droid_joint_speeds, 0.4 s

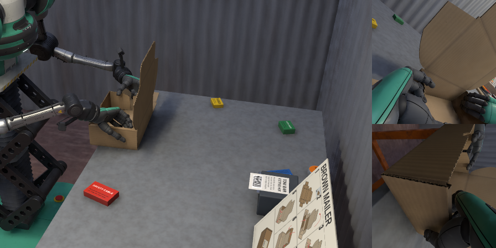R joints 7 36 -27 115 38 -45 -73, 479 -114 825, 74 -9 -67, 3 99 -10, 10, tips 17 35 123, 18 61 124, 4 60 123, -12 57 119, -26 59 109. L joints -7 19 0 97 106 -49 -6, 435 117 855, 1 -99 -12, -100 -1 1, 50, tips 22 -2 125, 18 -91 126, 7 -44 73, -9 -40 65, -21 -39 58. Torso joints 281. Base. Camera 899 -1416 1727, -14 84 -53, 98 19 4

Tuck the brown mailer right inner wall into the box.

[-0.14, 0.18, 0.10, -0.12, 0.94, 0.61, -0.41, 1.00, 0.001, 0.001, -0.002, 0.000, 0.000, 0.000, 0.000, 0.000, 0.000, 0.000, 0.000, 0.000, -0.003, 0.000, 0.000, 0.00, 0.00, 0.00, 0.00, 0.00, 0.00, 0.00, 0.45, 0.000, 0.000, 0.000, 0.000, 0.000, 0.000, 0.000, 0.000, 0.000, 0.000, 0.000, 0.000, 0.000, 0.000, 0.000, -0.002, 0.000, 0.000, 0.000]
